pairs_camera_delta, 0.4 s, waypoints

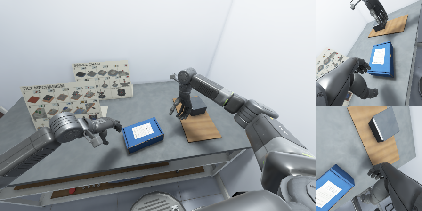R 95 49 665, -52 85 13, 64 28 71, 61, tips 15 9 125, 21 84 125, 4 85 125, -13 85 122, -28 88 109. L -215 143 558, 0 70 72, -51 62 -60, 61, tips 15 -8 125, 21 -84 125, 4 -85 125, -12 -85 122, -27 -87 109. Base. Head -14 45. Camera 1442, 0 -70 -71

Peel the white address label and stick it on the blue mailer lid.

R: position x=+0 y=+0 z=+0 rotation rx=-0.4 ry=+0.1 rz=+0.2 grip=+1 thumb thumb_x=+0 thumb_y=-1 thumb_z=+0 index index_x=+0 index_y=+0 index_z=+0 middle middle_x=+1 middle_y=+0 middle_z=+0 ring ring_x=+0 ring_y=+1 ring_z=+0 little little_x=+0 little_y=+0 little_z=+0 | L: position x=-1 y=+0 z=+0 rotation rx=-0.2 ry=+0.0 rz=-0.1 grip=+1 thumb thumb_x=+0 thumb_y=+0 thumb_z=+0 index index_x=+0 index_y=+0 index_z=+0 middle middle_x=+0 middle_y=+0 middle_z=+0 ring ring_x=+0 ring_y=+0 ring_z=+0 little little_x=+0 little_y=+0 little_z=+0 | base forward=+0 left=+0 turn_left=+0.0
